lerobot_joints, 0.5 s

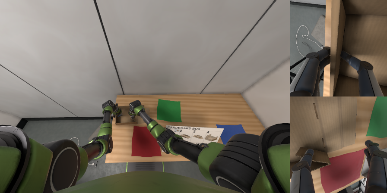R joints -37 18 66 15 -75 120, 473 55 78, 3 -38 -93, 7 -92 38, 126, tips 0 -75 146, 12 73 147, -12 74 147. L joints 12 11 67 27 -83 77, 505 292 21, -2 22 -98, 7 -97 -22, 4, tips 0 11 143, 12 -9 145, -12 -9 145. Torso joints 765. Base. Camera 103 1 979, 56 0 -83, -1 -100 0
{"right_j1.pos": -37.0, "right_j2.pos": 18.0, "right_j3.pos": 66.4, "right_j4.pos": 15.5, "right_j5.pos": -75.0, "right_j6.pos": 120.1, "right_grip.pos": 100, "right_thumb_x.pos": 0.0, "right_thumb_y.pos": -74.8, "right_thumb_z.pos": 145.5, "right_index_x.pos": 11.5, "right_index_y.pos": 73.4, "right_index_z.pos": 146.6, "right_middle_x.pos": -11.5, "right_middle_y.pos": 73.8, "right_middle_z.pos": 146.5, "left_j1.pos": 12.2, "left_j2.pos": 10.8, "left_j3.pos": 66.6, "left_j4.pos": 27.4, "left_j5.pos": -82.6, "left_j6.pos": 76.9, "left_grip.pos": 3, "left_thumb_x.pos": 0.0, "left_thumb_y.pos": 11.2, "left_thumb_z.pos": 143.3, "left_index_x.pos": 11.5, "left_index_y.pos": -9.4, "left_index_z.pos": 144.9, "left_middle_x.pos": -11.5, "left_middle_y.pos": -9.4, "left_middle_z.pos": 144.6, "t1.pos": 765.1, "forward.pos": 0.0, "left.pos": 0.0, "turn_left.pos": 0.0}

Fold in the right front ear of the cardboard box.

{"right_j1.pos": -30.8, "right_j2.pos": 17.5, "right_j3.pos": 72.5, "right_j4.pos": 13.6, "right_j5.pos": -77.4, "right_j6.pos": 113.5, "right_grip.pos": 100, "right_thumb_x.pos": 0.0, "right_thumb_y.pos": -75.9, "right_thumb_z.pos": 145.3, "right_index_x.pos": 11.5, "right_index_y.pos": 72.8, "right_index_z.pos": 146.5, "right_middle_x.pos": -11.5, "right_middle_y.pos": 73.0, "right_middle_z.pos": 146.9, "left_j1.pos": 12.1, "left_j2.pos": 11.0, "left_j3.pos": 65.4, "left_j4.pos": 27.3, "left_j5.pos": -81.8, "left_j6.pos": 76.7, "left_grip.pos": 0, "left_thumb_x.pos": 0.0, "left_thumb_y.pos": 1.3, "left_thumb_z.pos": 139.7, "left_index_x.pos": 11.5, "left_index_y.pos": 9.5, "left_index_z.pos": 135.0, "left_middle_x.pos": -11.5, "left_middle_y.pos": 8.5, "left_middle_z.pos": 135.6, "t1.pos": 764.7, "forward.pos": -0.1, "left.pos": 0.0, "turn_left.pos": 0.0}
